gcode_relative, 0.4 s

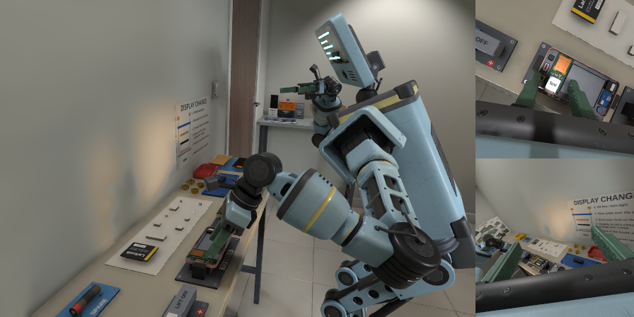R 416 -36 368, 50 86 -7, 85 -51 -11, 110. L 301 636 69, 41 26 -88, 53 -85 0, 44. Base. Camera -43 1112 459, 50 -81 -30, -85 -53 4

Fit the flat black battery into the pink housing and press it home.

T2 G91 G1 X63.7 Y22.4 Z-0.8 A0.5 B-1.0 C26.4 S79.4
